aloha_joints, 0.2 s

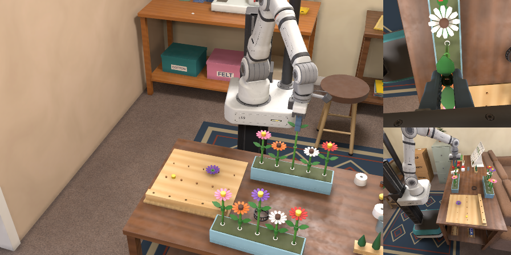R joints -23 15 105 0 61 -58, 500 189 273, -1 0 -100, 99 -15 -1, 14. Torso joints 521. Base. Camera 1943 80 1279, -80 -16 -58, -18 98 -3
[-0.406, 0.264, 1.826, -0.001, 1.059, -1.016, 0.13, 0.521, 0.000, 0.000, 0.000]

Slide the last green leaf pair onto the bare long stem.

[-0.407, 0.277, 1.850, 0.000, 1.023, -1.015, 0.08, 0.521, 0.000, 0.000, 0.000]
